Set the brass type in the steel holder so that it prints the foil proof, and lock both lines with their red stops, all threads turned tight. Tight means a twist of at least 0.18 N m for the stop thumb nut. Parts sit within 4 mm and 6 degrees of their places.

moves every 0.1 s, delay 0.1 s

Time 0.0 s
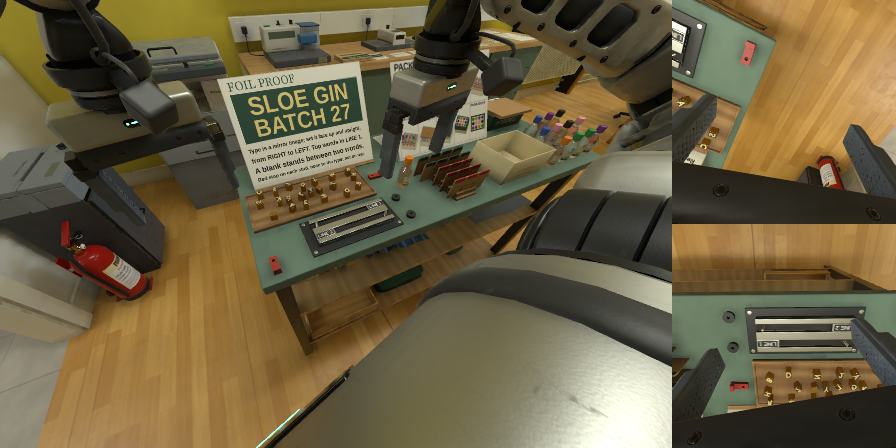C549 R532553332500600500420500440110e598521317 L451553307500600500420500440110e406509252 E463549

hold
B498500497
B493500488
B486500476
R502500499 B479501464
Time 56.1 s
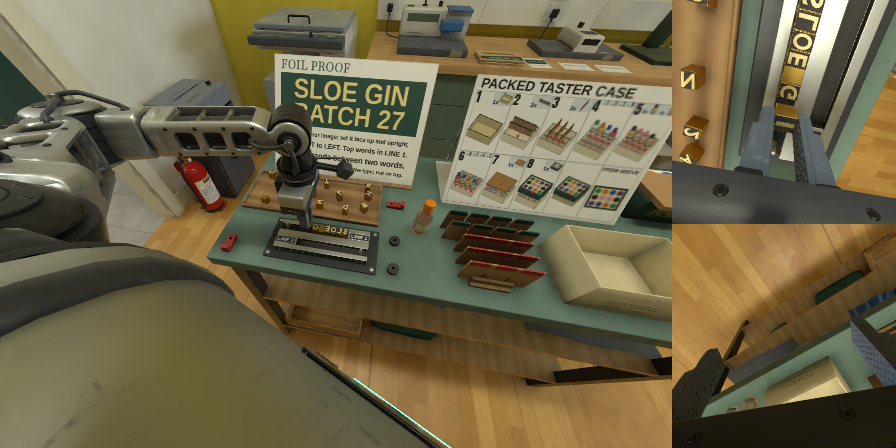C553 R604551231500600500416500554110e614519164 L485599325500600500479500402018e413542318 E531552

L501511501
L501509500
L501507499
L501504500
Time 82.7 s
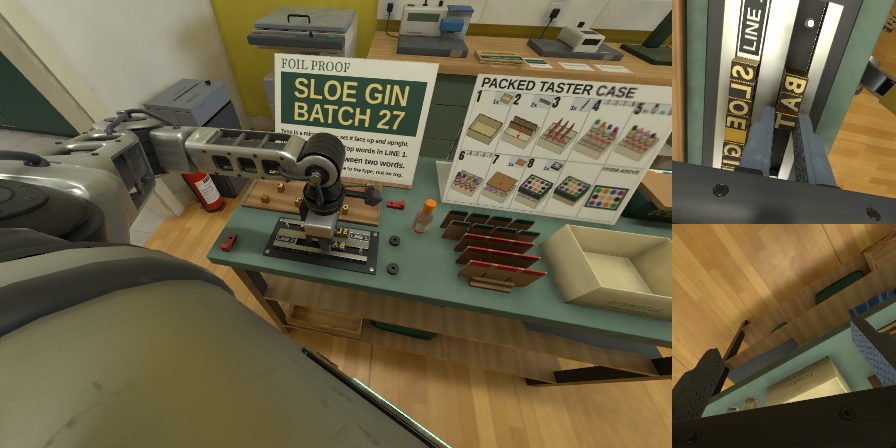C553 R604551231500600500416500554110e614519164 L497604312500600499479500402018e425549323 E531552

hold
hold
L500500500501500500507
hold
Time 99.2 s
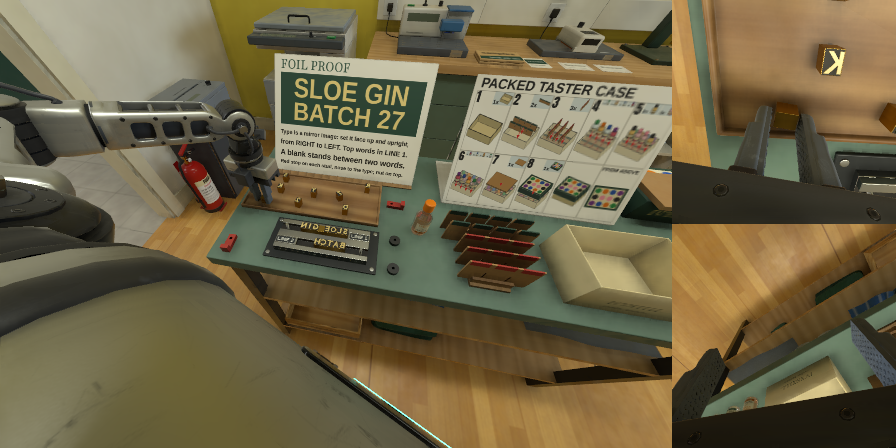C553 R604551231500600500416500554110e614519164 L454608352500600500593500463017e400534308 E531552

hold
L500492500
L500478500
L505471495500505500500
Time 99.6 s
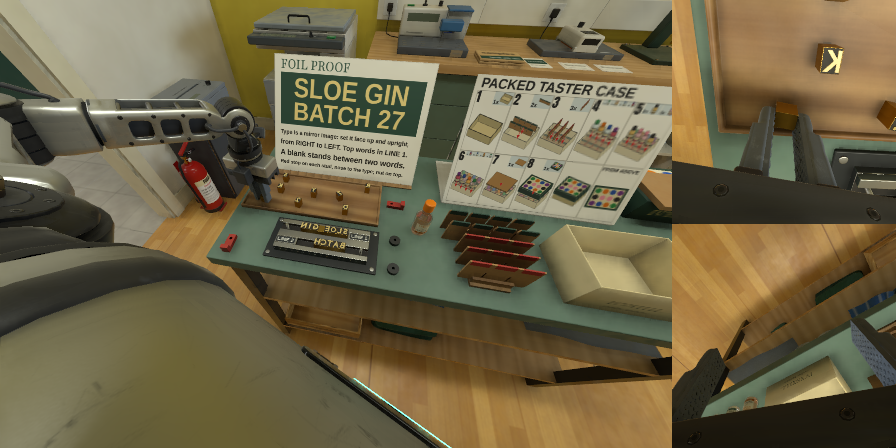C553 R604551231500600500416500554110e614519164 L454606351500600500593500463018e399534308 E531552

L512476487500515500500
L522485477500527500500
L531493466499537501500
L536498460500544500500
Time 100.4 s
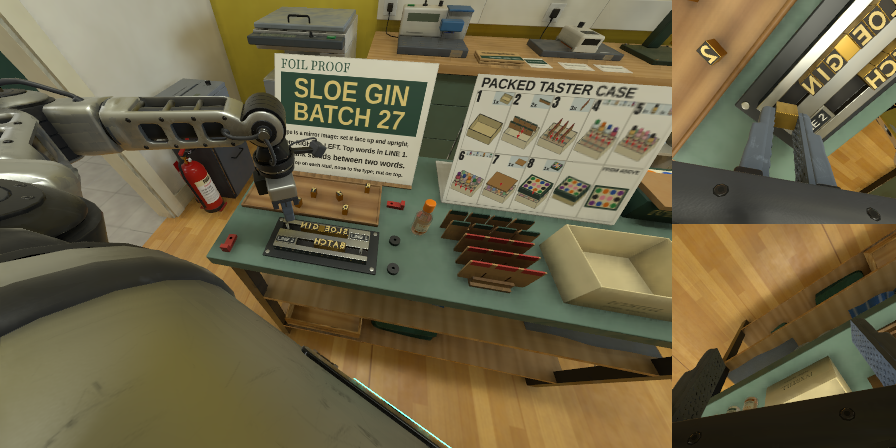C553 R604551231500600500416500554110e614519164 L477596325500600500520500402018e405536313 E531552

L525505472500531500500
L515506482499519500500
L506503493499508500500
hold
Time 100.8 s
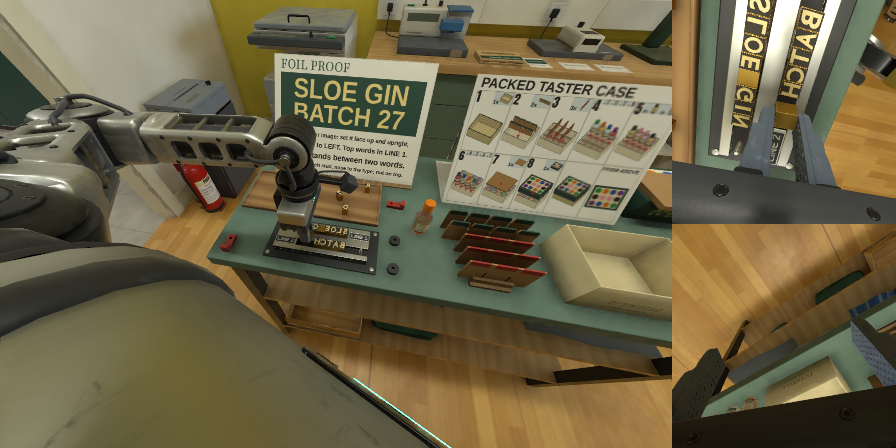C553 R604551231500600500416500554110e614519164 L486598315500600500479500402018e414542319 E531552

hold
hold
L500506500
L500512500
L501514500
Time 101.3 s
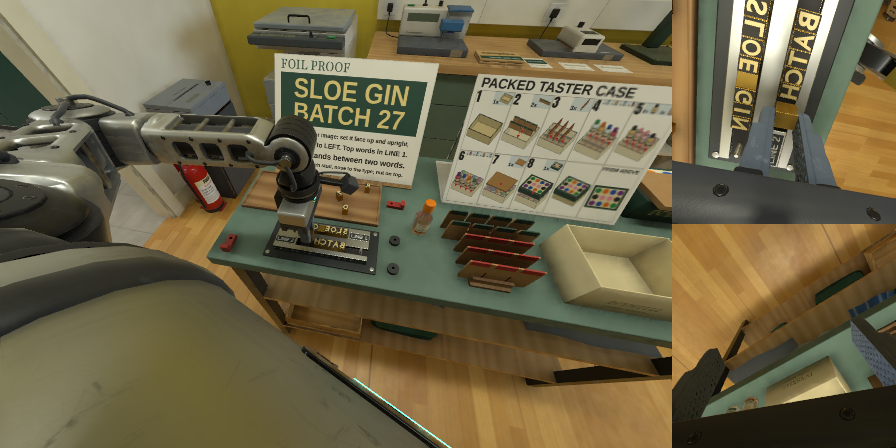C553 R604551231500600500416500554110e614519164 L486599315500600500479500402018e414543319 E531552

L501512500
L501509499
L501506499
L501504500
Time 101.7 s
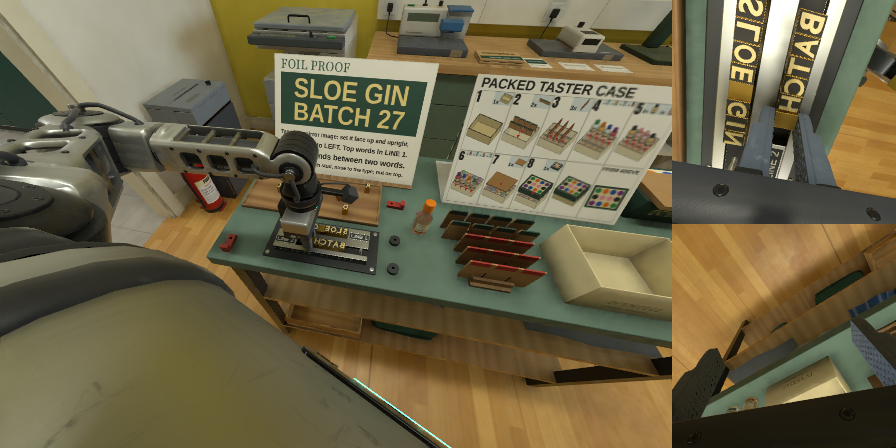C553 R604551231500600500416500554110e614519164 L487604315500600500479500402018e415545318 E531552

hold
hold
L500500500500500499510
L500500500500500500507
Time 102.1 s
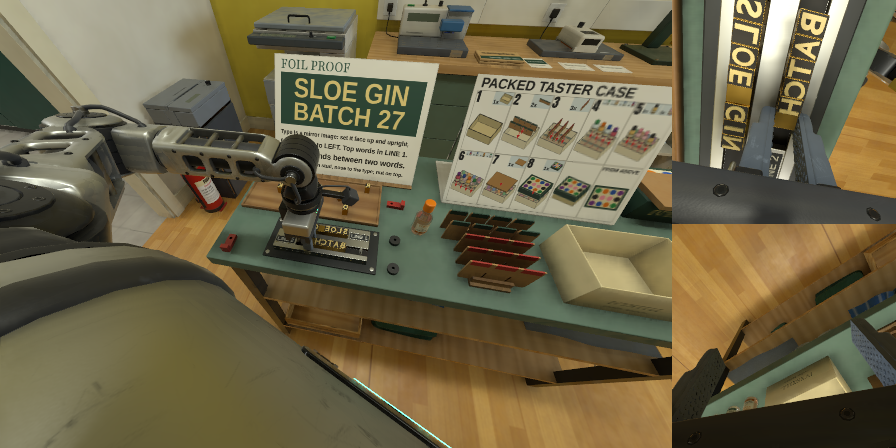C553 R604551231500600500416500554110e614519164 L487605315500600500479500402018e415545319 E531552

L500499500
L500490500
L499482502
L496482511501502500500
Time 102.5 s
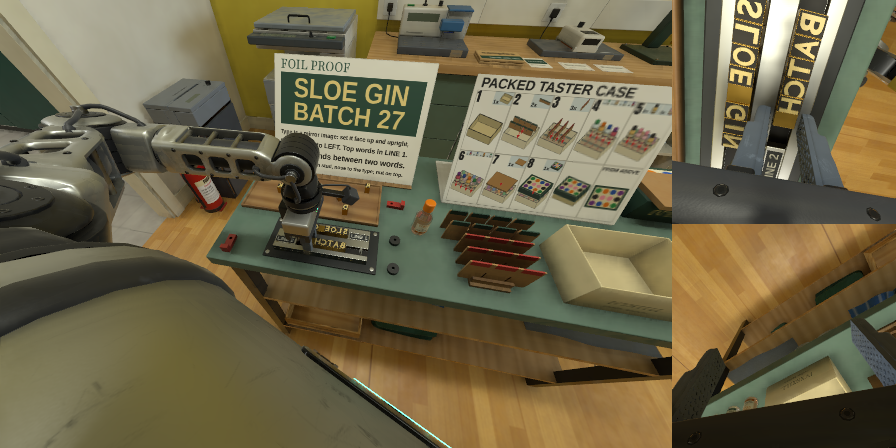C553 R604551231500600500416500554110e614519164 L487604315500600500479500402025e415545319 E531552

L493486523500504500500
L488493536500505500500
L484498547500506500500
L483500551500508500500
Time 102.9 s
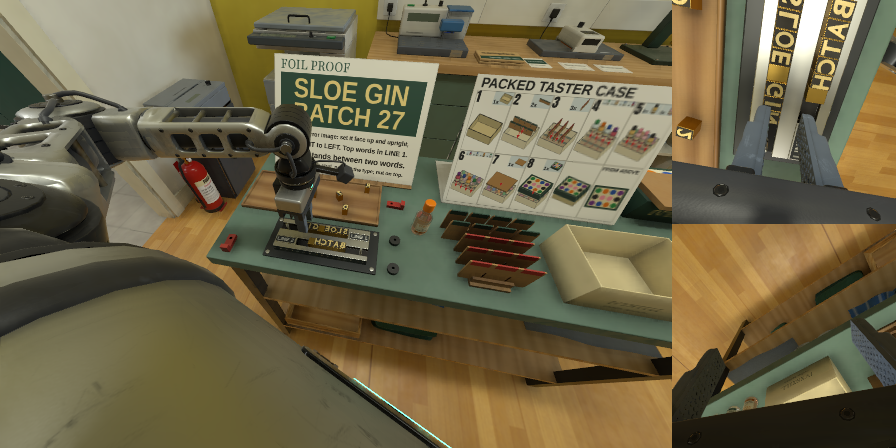C553 R604551231500600500416500554110e614519164 L484598324500600500474500403025e412541318 E531552

L484501550500508500500
L487508540500506500500
L491514528501504500500
L495511515
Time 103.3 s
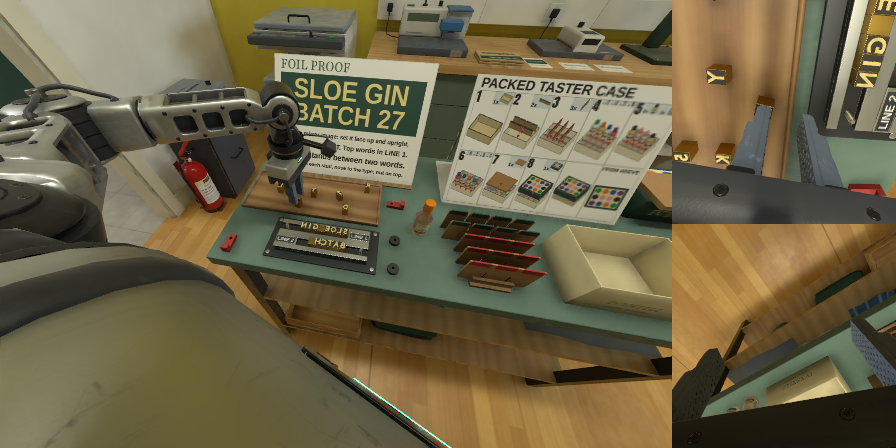C553 R604551231500600500416500554110e614519164 L478599345500600499464499407025e411540317 E531552

L498504505501501500500
hold
L500500499500500500500
hold
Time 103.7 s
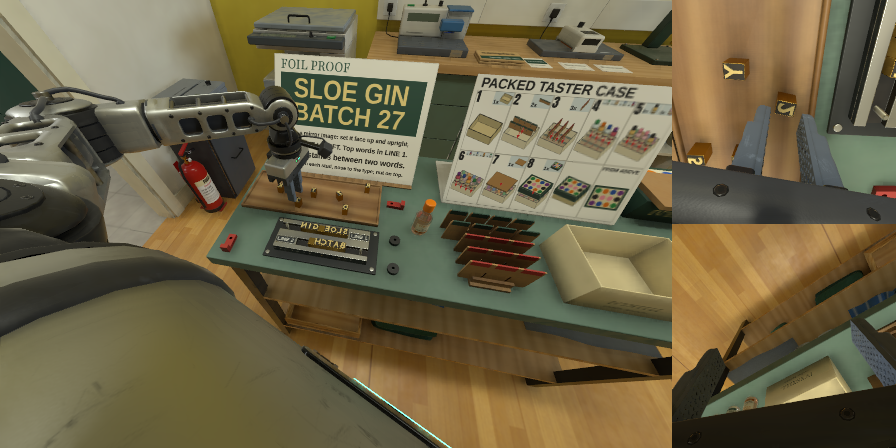C553 R604551231500600500416500554110e614519164 L476602349500600500462500407025e412540317 E531552

L500504500
L500509500
L501514500
L500516500
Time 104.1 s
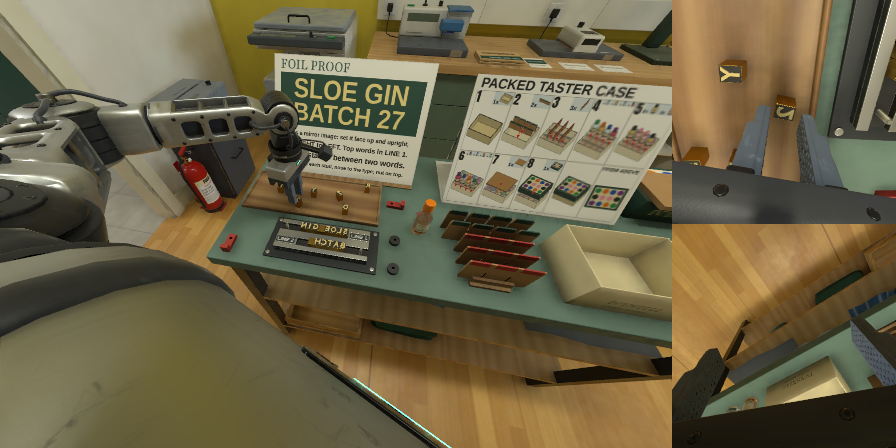C553 R604551231500600500416500554110e614519164 L477604349500600500462500407025e412541317 E531552

L500510500
L500503500
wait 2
L500500500500500500490
hold
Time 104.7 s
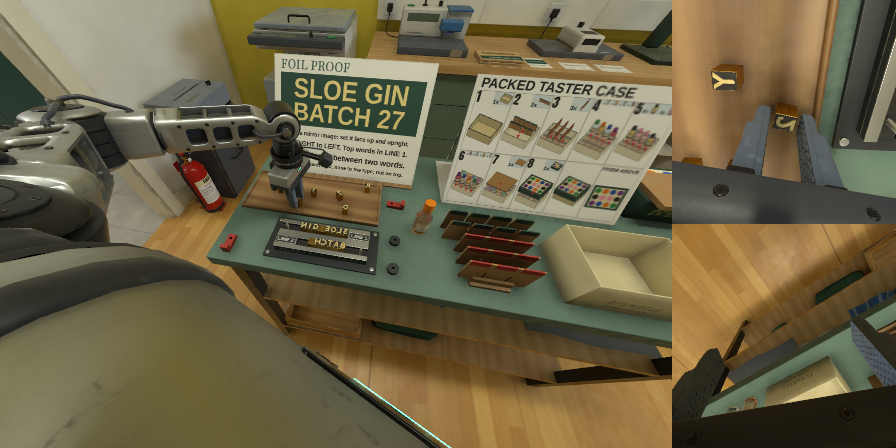C553 R604551231500600500416500554110e614519164 L477608349500600500462500407025e412542317 E531552

hold
hold
L500492500
L500478500
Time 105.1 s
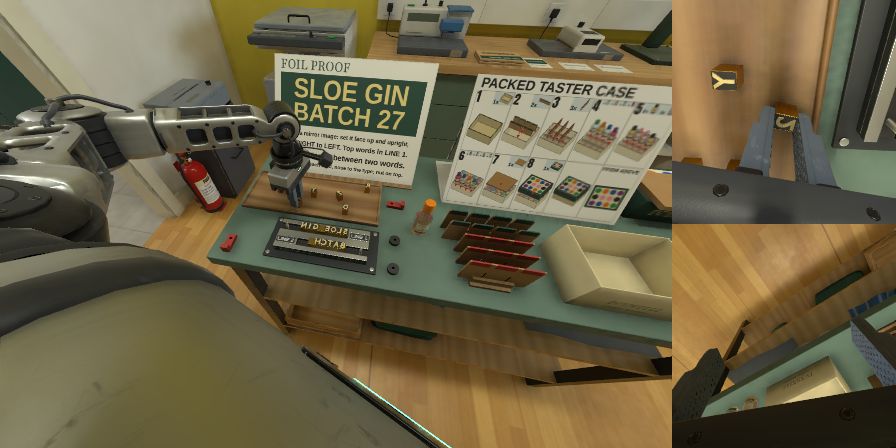C553 R604551231500600500416500554110e614519164 L477608349500600500462500407017e412542317 E531552

L501471494500499500500
L503475484500497500500e494489498
L506485471500496500500
L510494459500494500500
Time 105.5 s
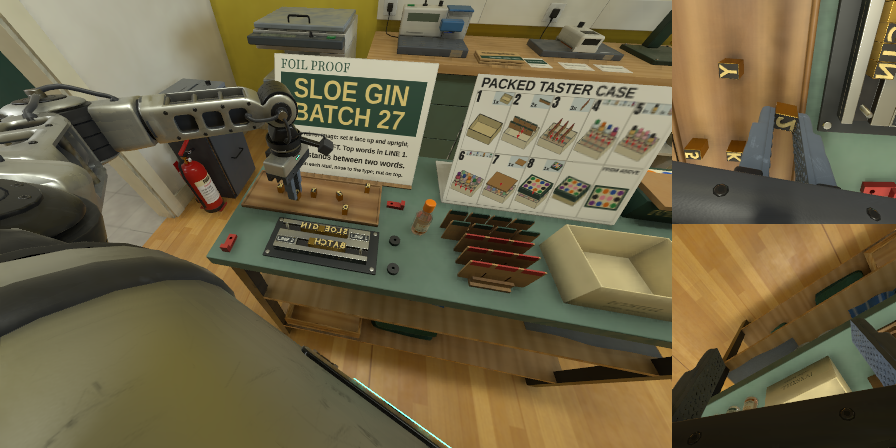C553 R604551231500600500416500554110e614519164 L477598346500600500464500407018e411539317 E531552

L511499452500493500500
L511500449499492500500
L509502455499493500500
L508505466499495500500
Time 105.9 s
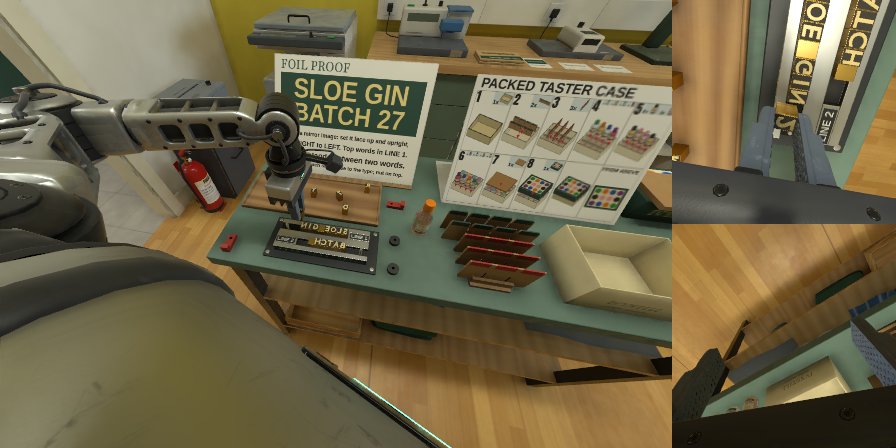C553 R604551231500600500416500554110e614519164 L481596326500600501474501403018e409539316 E531552

L505506478499497500500
hold
hold
hold
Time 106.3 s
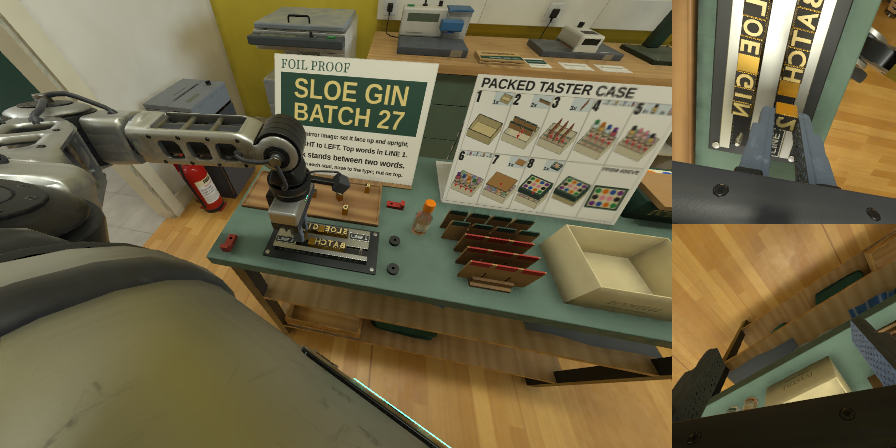C553 R604551231500600500416500554110e614519164 L483598315500600500479500402018e411541317 E531552

L500500500
L500501500
L500506500
L501512500
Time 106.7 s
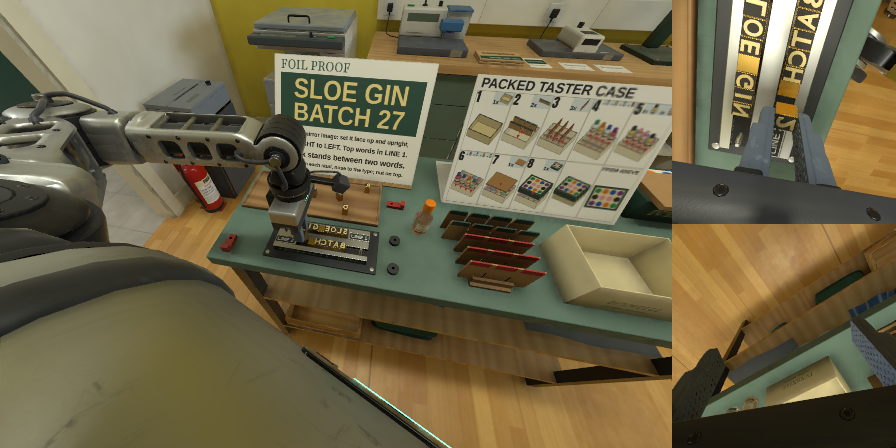C553 R604551231500600500416500554110e614519164 L483599315500600500479500402018e411541317 E531552

L501513500
L501511500
L501509500
L501507500
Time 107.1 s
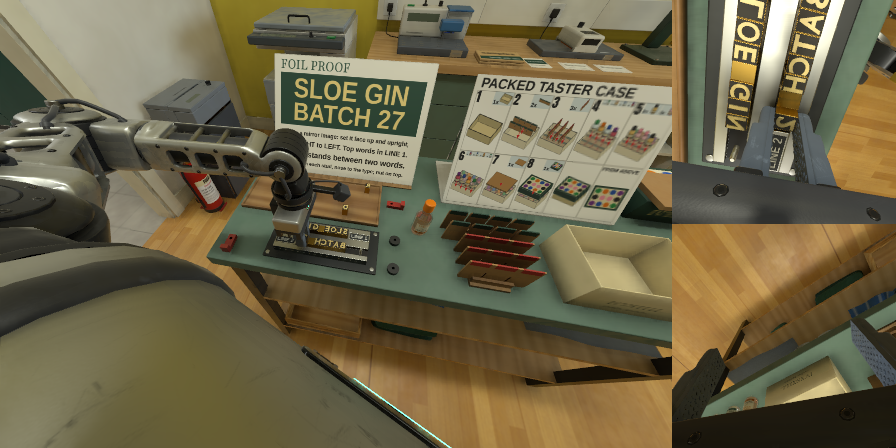C553 R604551231500600500416500554110e614519164 L484604315500600500479500402018e411543317 E531552

L500504500
hold
hold
L500500500500500500507
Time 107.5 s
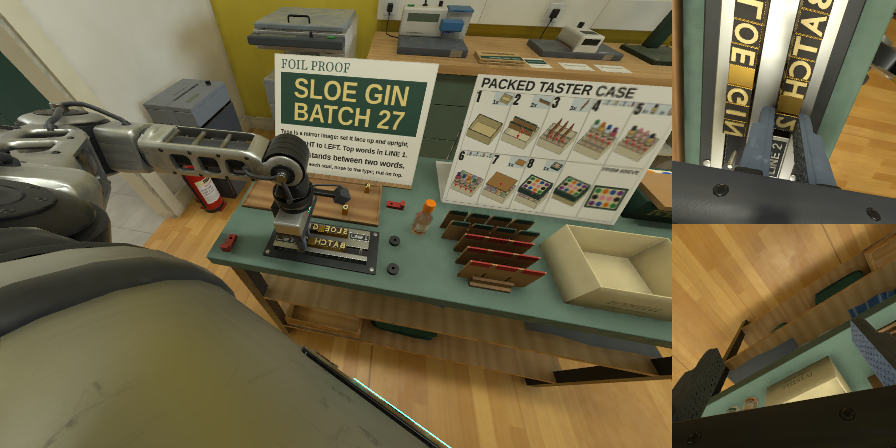C553 R604551231500600500416500554110e614519164 L484605315500600500479500402018e412543317 E531552

hold
hold
hold
L500495500
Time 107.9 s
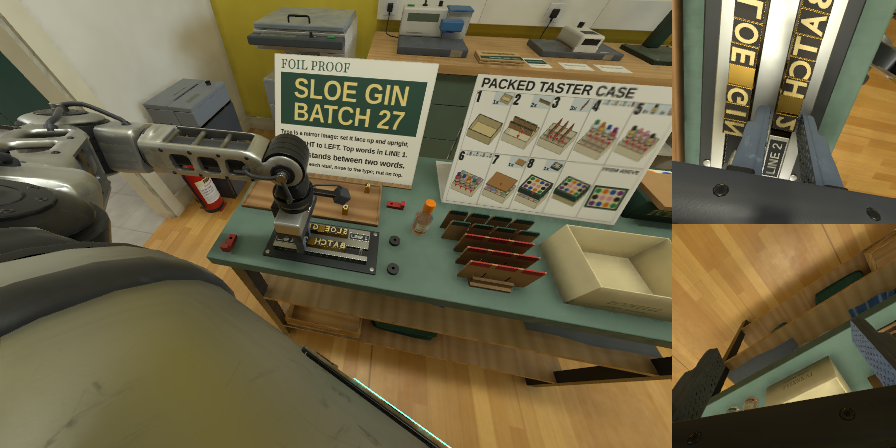C553 R604551231500600500416500554110e614519164 L484605315500600500479500402025e412543317 E531552

L500486500
L503482505500497500500
L507484514500493500500
L513490526500488500500
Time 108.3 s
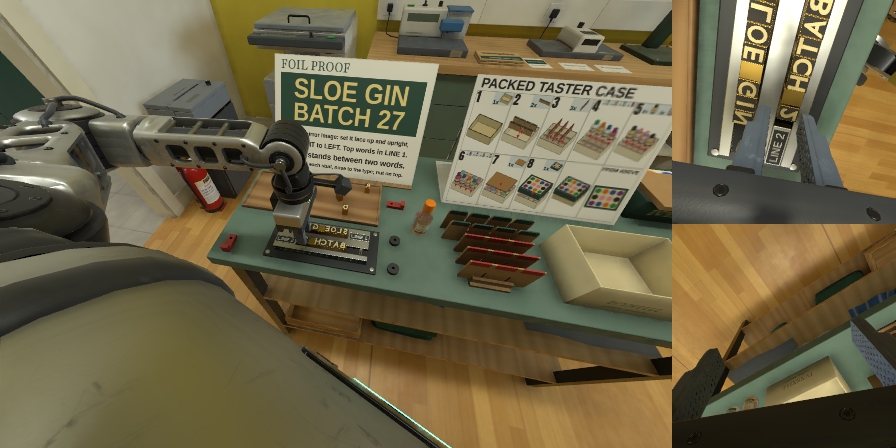C553 R604551231500600500416500554110e614519164 L485600317501600500482500402025e412542317 E531552

L518496536500483500500
L521499542500481500500e525504514
L522500544500480500500e526503514
L522500544501479500500
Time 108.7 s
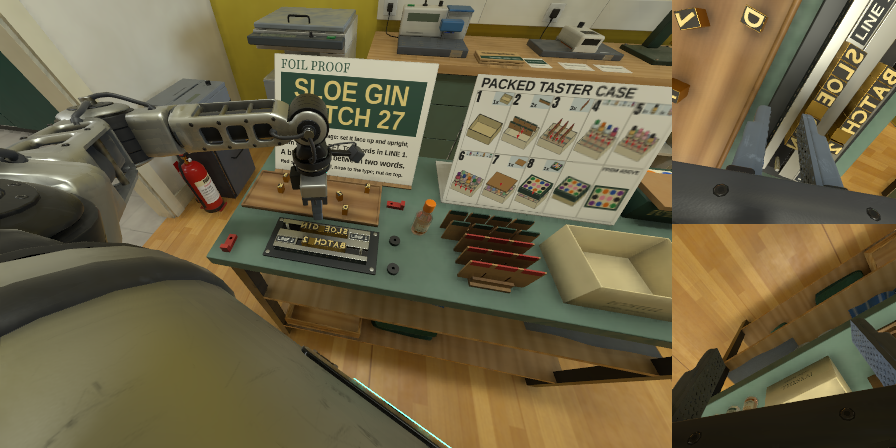C553 R604551231500600500416500554110e614519164 L493598333501600499508499400025e420544322 E531552

L522500544501479500500
L520504539501482500500
L516512530501486500500
L510513519501491500500
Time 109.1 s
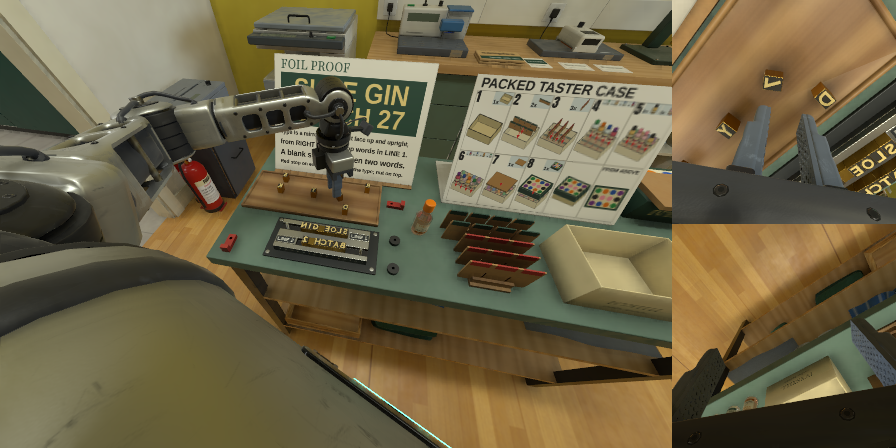C553 R604551231500600500416500554110e614519164 L502599350500600499536499407025e433546327 E531552

hold
L500502502
L499501500500500500500
hold
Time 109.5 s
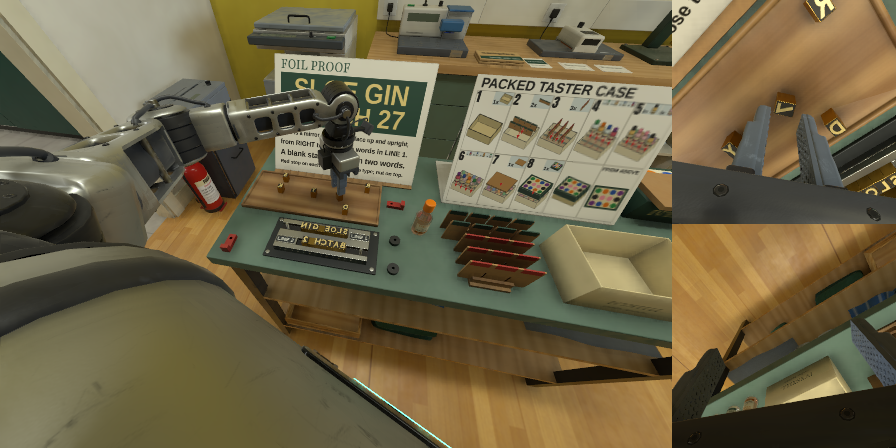C553 R604551231500600500416500554110e614519164 L504602354500600500541500409025e437547327 E531552

L500500500
L500502500
L500506500500501500500
L500512500500502500500
L500516500
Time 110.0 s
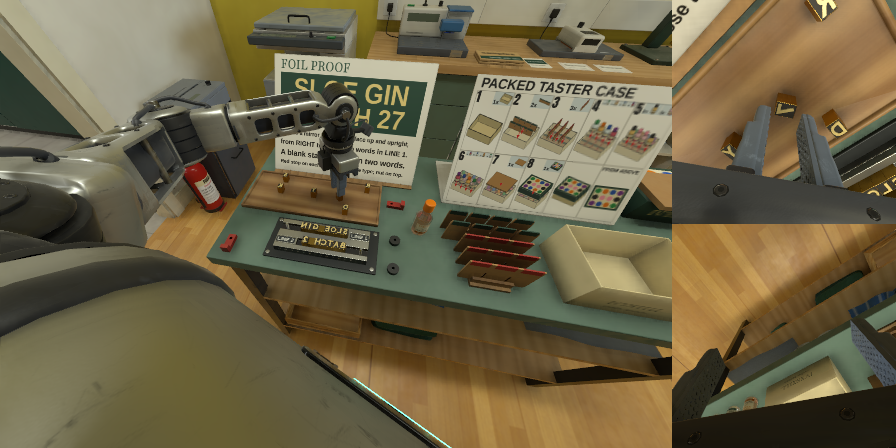C553 R604551231500600500416500554110e614519164 L504603354500600500541500409025e437548327 E531552

L500514500
hold
hold
L500500500
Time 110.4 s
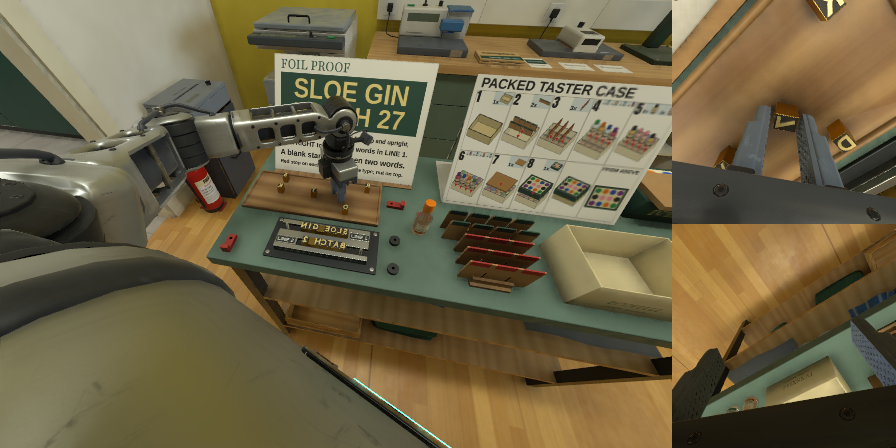C553 R604551231500600500416500554110e614519164 L504608354500600500539500408025e437550327 E531552

hold
L500500500500500500490
hold
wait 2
L500492500
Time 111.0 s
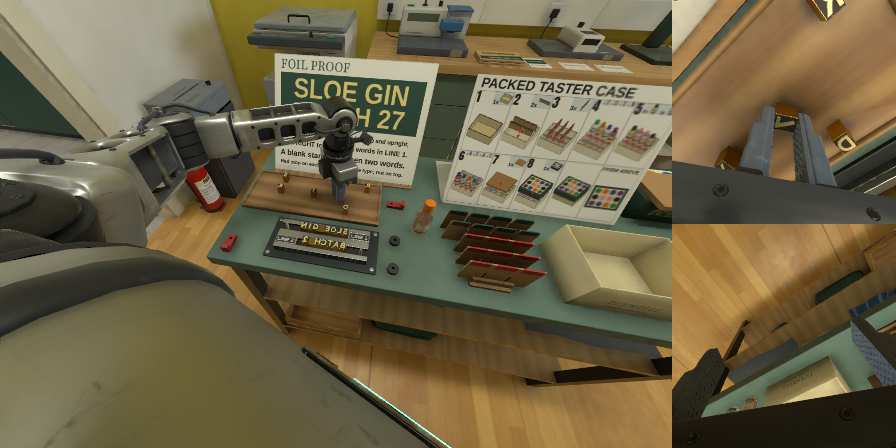C553 R604551231500600500416500554110e614519164 L504608354500600500539500408018e437550327 E531552

L500477500
L497471495500502500500
L492476486500506500500
L485486475500511500500
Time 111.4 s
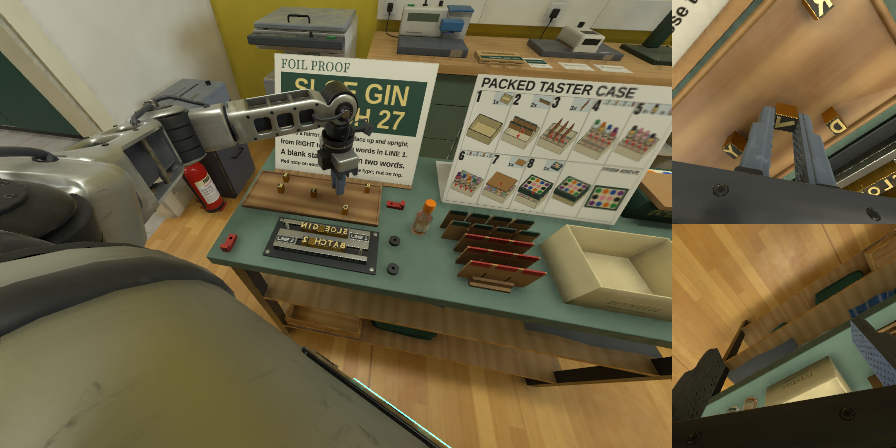C553 R604551231500600500416500554110e614519164 L504600353500600500538500408018e436547327 E531552

L478493465500517500500
L474498458500520500500
L473500457500520500500
L473501457499520500500
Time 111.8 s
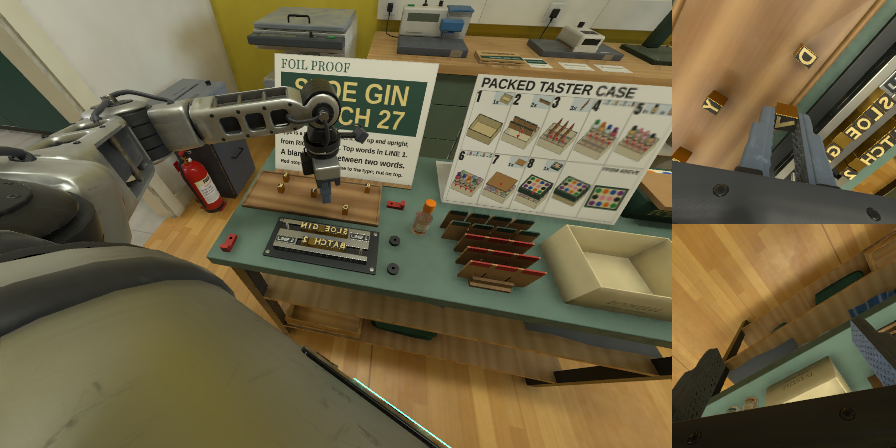C553 R604551231500600500416500554110e614519164 L494596339501600501516501401018e424544324 E531552

L473501456499520501500
L477503461499518501500
L482506470499514500500
L489506482499509500500
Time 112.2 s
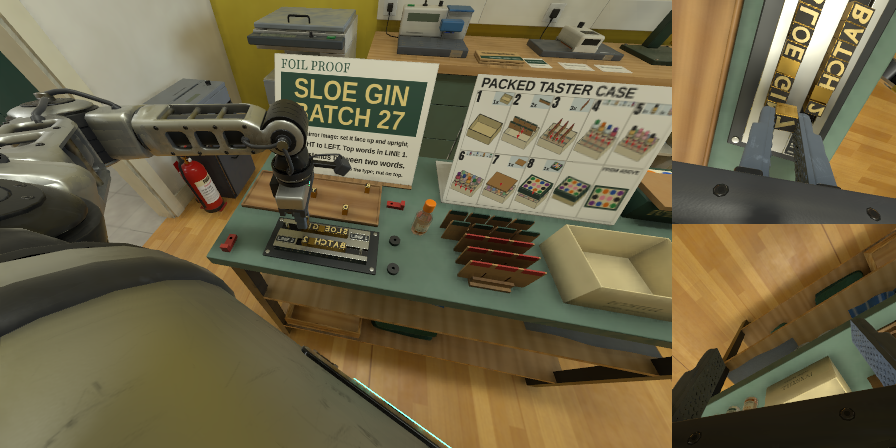C553 R604551231500600500416500554110e614519164 L483597321500600501487501401018e411540317 E531552

L495503492
hold
L500500500500500500500
hold
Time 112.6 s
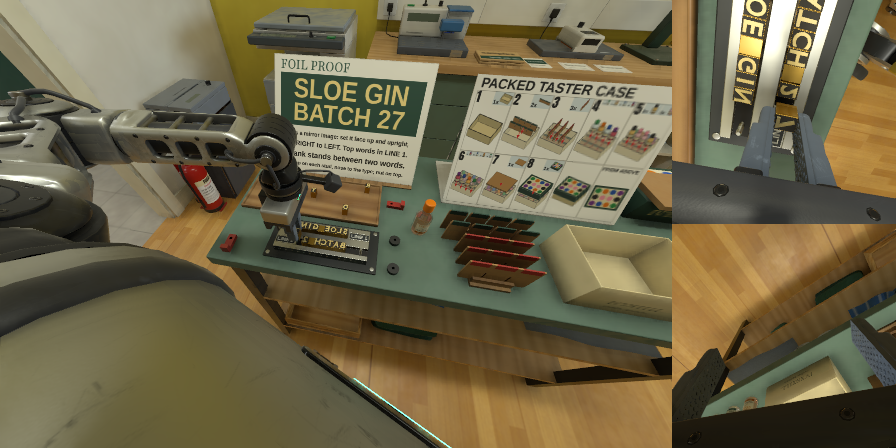C553 R604551231500600500416500554110e614519164 L480598316500600500479500402018e407539314 E531552

L501502500
L501507500
L501510500
L502510500
L502508500
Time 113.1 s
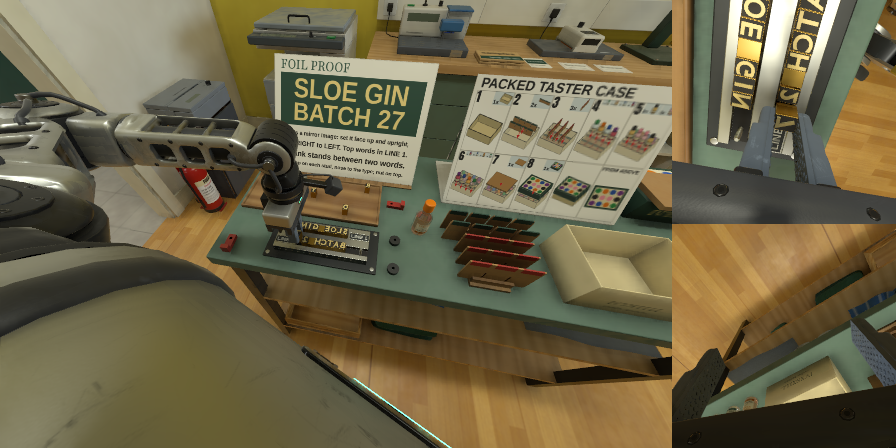C553 R604551231500600500416500554110e614519164 L480601316500600500479500402018e408540315 E531552

L501507500
L500507500
L500506500
L500504500
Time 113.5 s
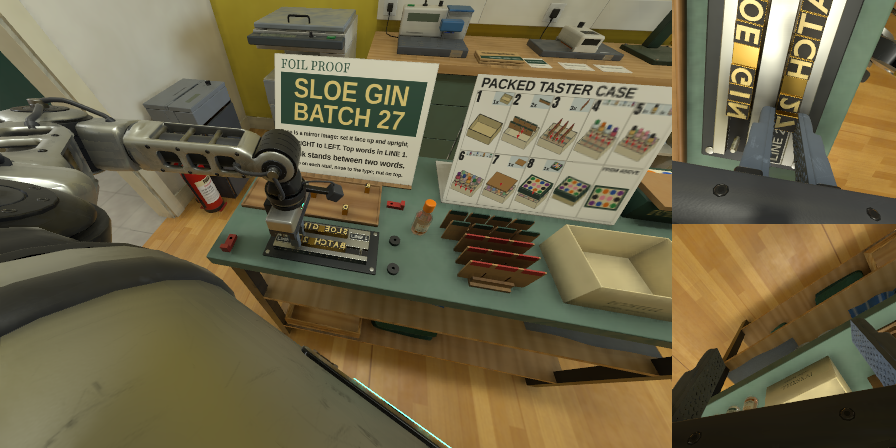C553 R604551231500600500416500554110e614519164 L480604316500600500479500402018e409542315 E531552

hold
hold
hold
L500500500500500500507
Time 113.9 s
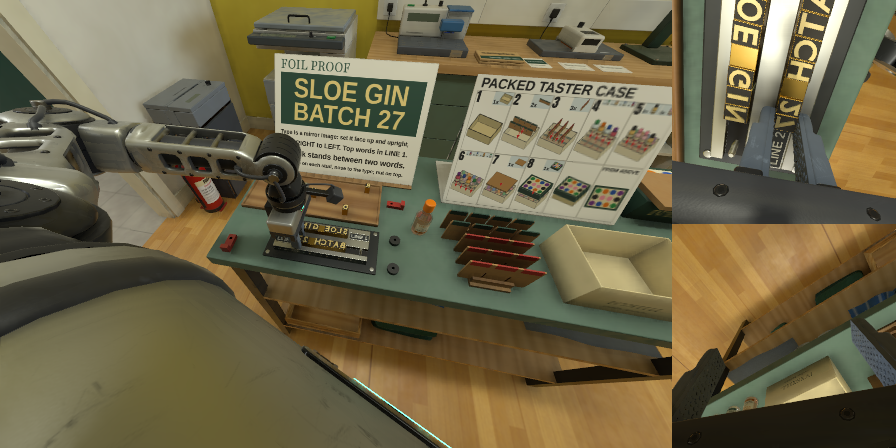C553 R604551231500600500416500554110e614519164 L480605316500600500479500402018e409542315 E531552

hold
hold
hold
L500495500
L500485500
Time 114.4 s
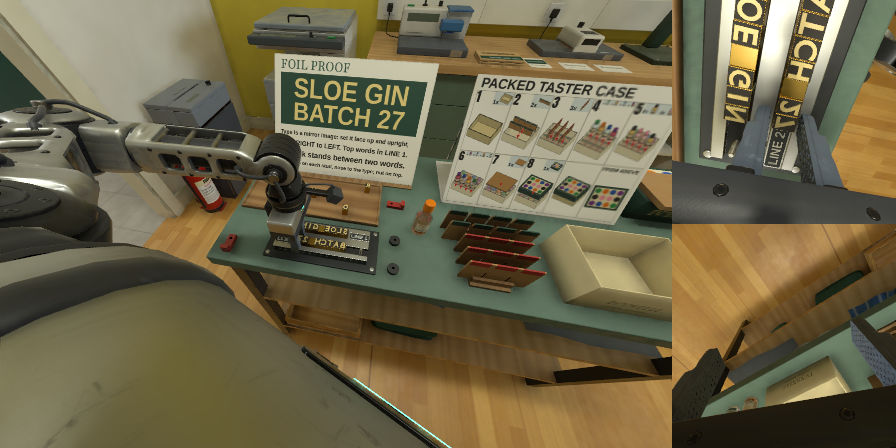C553 R604551231500600500416500554110e614519164 L480605316500600500479500402025e409542315 E531552

L505482503500500500504
L515486507500501500500
L528492513500502500500e528508518
L540495520500502500500e540510523
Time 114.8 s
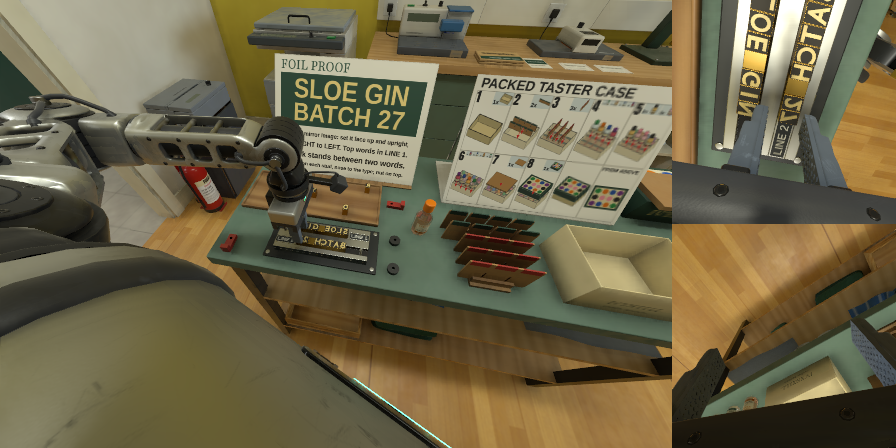C553 R604551232500600500416500554110e614519164 L484599317500600500478500402029e411542317 E532552

L547497523500503500500
L549498523500503500500
L548499524500503500500
L548500524501503500500
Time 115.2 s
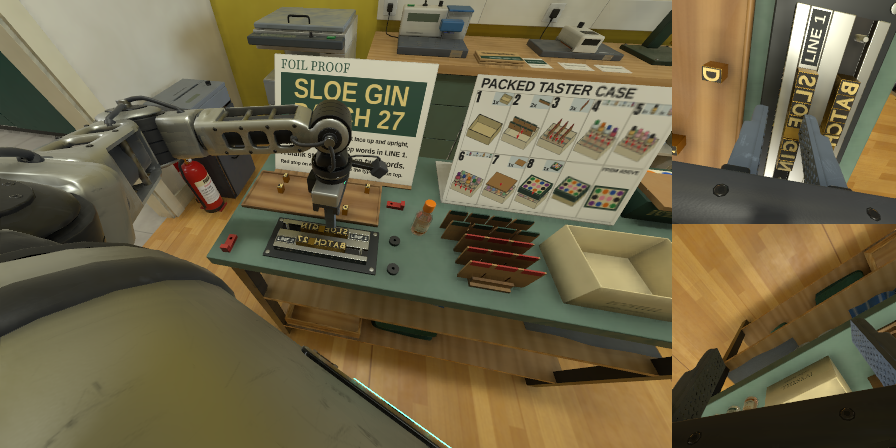C553 R604551231500600500416500554110e614519164 L503598326500600499475500403029e431547326 E531552

L549501523501503500500
L549500524501503499500
L548501524501503499500
L548503524501503499500
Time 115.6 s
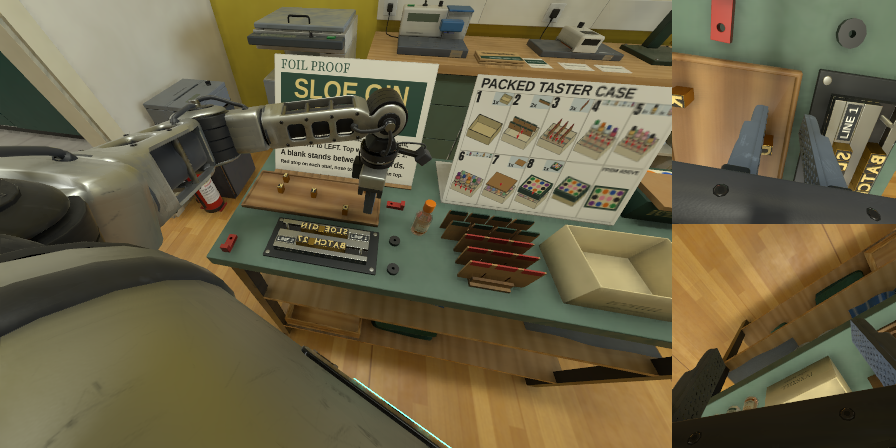C553 R604551231500600500416500554110e614519164 L525598336500600500470500405029e453548329 E531552

L543507521
L533511517500502500500
L520510511
L508505505
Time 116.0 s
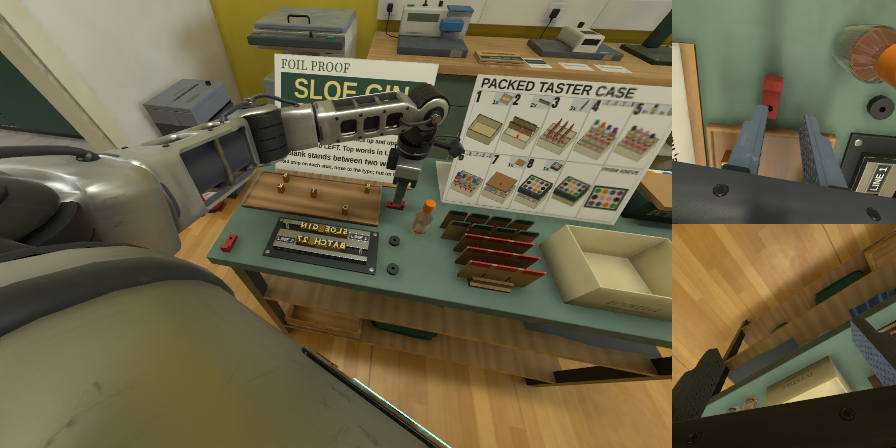C553 R604551231500600500416500554110e614519164 L543600345499600499467499406029e473547327 E531552

L501501502501500499500
hold
hold
L500510501
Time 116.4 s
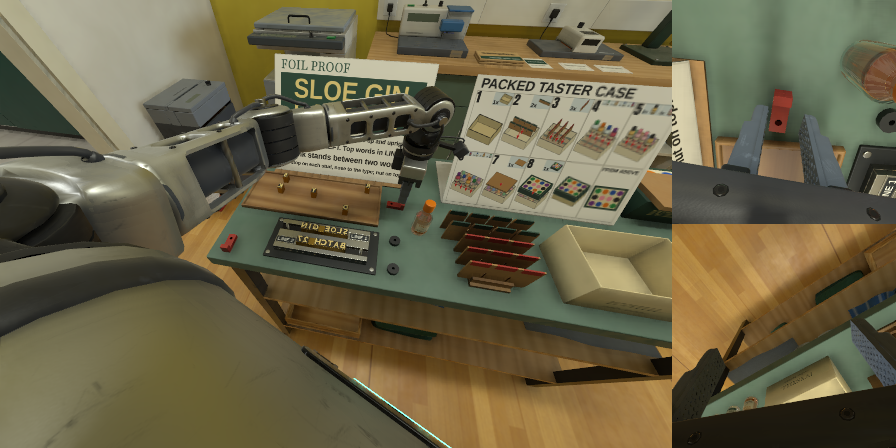C553 R604551231500600500416500554110e614519164 L545601346500600500466500406029e476547326 E532552

L500519502
L500520502
L500515501
L500508500
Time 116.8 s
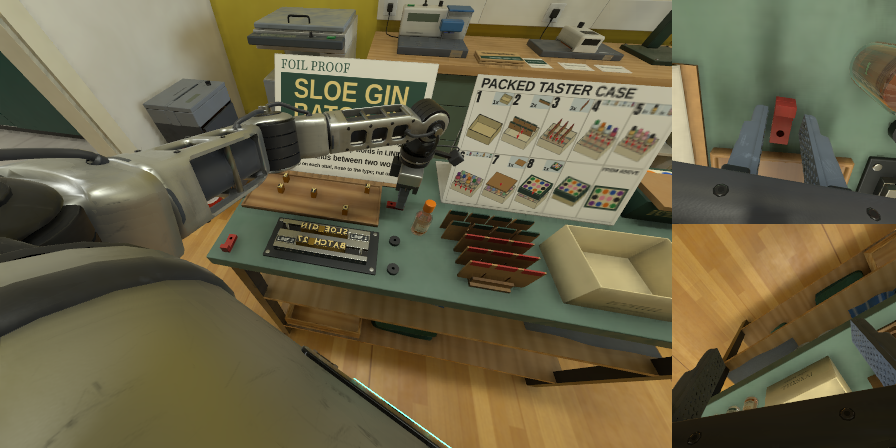C553 R604551231500600500416500554110e614519164 L545608347500600500466500406029e476549325 E531552

L500503499
hold
hold
L500499501500501500486
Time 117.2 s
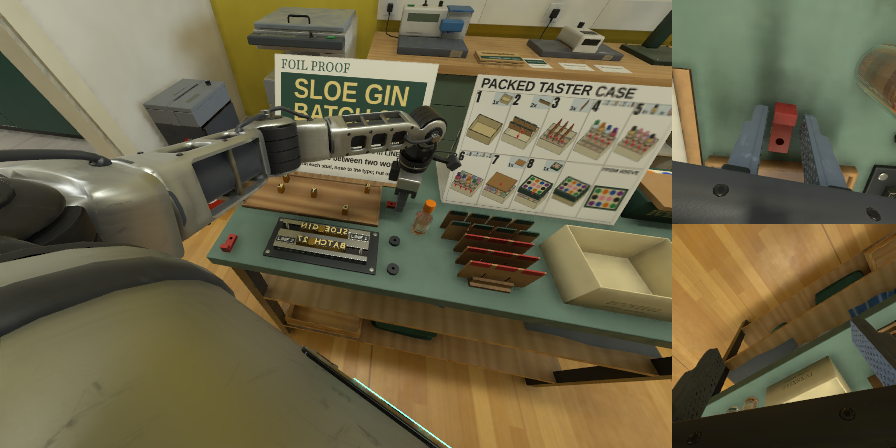C553 R604551231500600500416500554110e614519164 L545610346500600500466500406029e476550325 E531552

hold
L500500500500500500500
hold
L500499499
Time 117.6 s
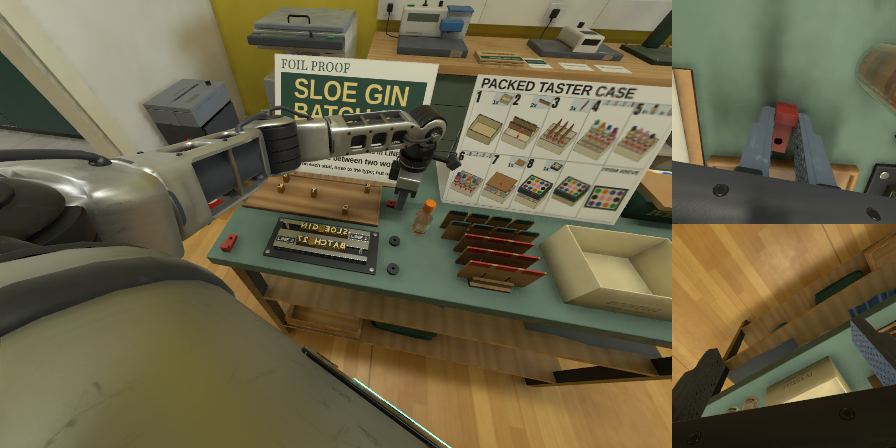C553 R604551231500600500416500554110e614519164 L545610347500600500466500406018e477550325 E531552

L500492500
L500484500
L500479500
L499478499
